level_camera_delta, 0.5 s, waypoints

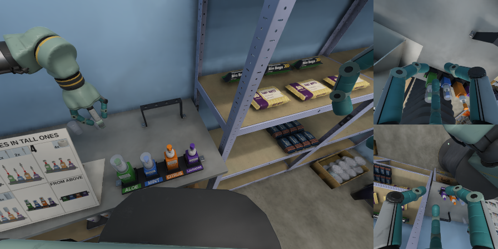R 227 131 118, 0 100 0, -100 0 -5, 45, tips 0 -31 147, 26 15 146, -26 15 146. L -308 383 345, 1 100 -1, 30 0 95, 35, tips 0 28 145, 21 -12 144, -21 -12 144. Base. Camera 1446, 0 76 65, 100 0 0

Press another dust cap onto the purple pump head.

R500500500500500500501t500500500i500500500m500500500 L402571602501406501518t500507502i509495503m491496503 B500500500
